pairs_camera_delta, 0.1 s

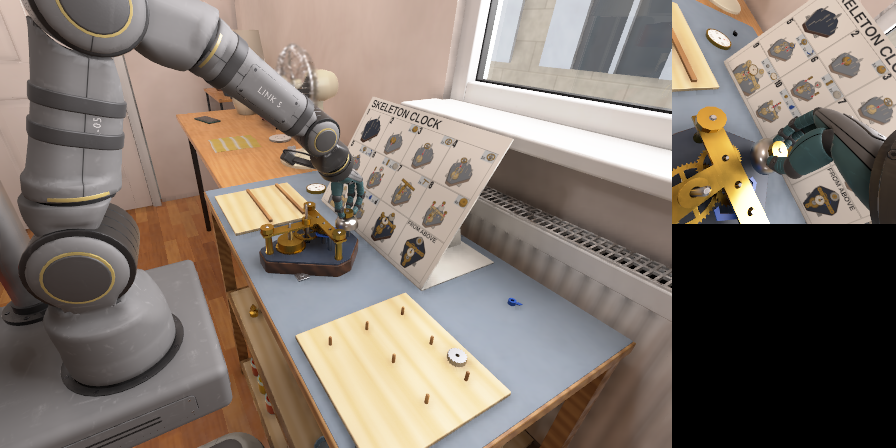R 22 -27 727, -2 87 49, 64 -37 67, 18, tips 13 25 104, 20 54 106, 5 56 105. Base. Camera 428, 1 -87 -50

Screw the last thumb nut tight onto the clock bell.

position x=-1 y=+0 z=+0 rotation rx=+0.2 ry=+15.3 rz=+8.4 grip=-15 thumb thumb_x=+1 thumb_y=+7 thumb_z=-2 index index_x=-2 index_y=-9 index_z=-3 middle middle_x=+0 middle_y=-8 middle_z=-2 | base forward=+0 left=+0 turn_left=+0.0
